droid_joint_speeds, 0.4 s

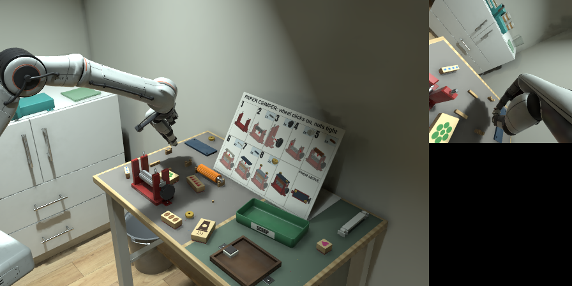R joints 18 35 82 37 56 -141, 786 -99 108, 41 -15 -90, 37 93 1, 2, tips 21 49 176, 23 82 178, 9 63 90, -14 60 80, -31 59 72. Torso joints 445. Base. Camera -276 -1000 831, 73 49 -47, 55 -83 0

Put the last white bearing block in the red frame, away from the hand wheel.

[0.15, -0.58, 0.65, 0.01, 0.22, -0.38, 1.00, 0.000, 0.000, 0.000, 0.000, 0.000, 0.000, 0.000, 0.000, 0.000, 0.000, 0.000, 0.000, 0.000, 0.000, 0.000, 0.000, 0.000, 0.000, 0.000]
